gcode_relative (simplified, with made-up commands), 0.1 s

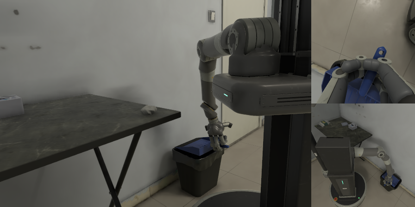R -32 -611 346, -29 -5 -96, 49 85 -19, 0, tips 0 6 168, 30 -26 118, 0 24 173, -30 14 179. Camera 354 683 938, 1 -98 -22, -100 1 -6

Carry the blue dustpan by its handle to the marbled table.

G91 G1 X-0.2 Y-0.2 Z15.9 A0.1 B0.5 C0.0 S0.2
M100 (ring) 0.0 -1.0 -0.5
